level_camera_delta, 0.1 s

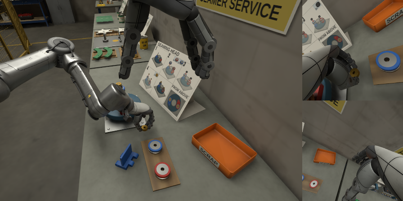R 14 124 256, 0 100 0, 100 0 8, 104, tips 9 -10 133, 25 112 135, 7 113 135, -11 113 131. L -44 550 535, -1 100 0, -82 -1 -57, 21, tips 16 -32 134, 26 -70 135, 7 -69 135, -11 -46 60. Camera 1457, -1 60 80, 100 2 0

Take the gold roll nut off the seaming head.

R500500500500500500500 L500523501499513499485t502480494i498511496m500509497r500500500
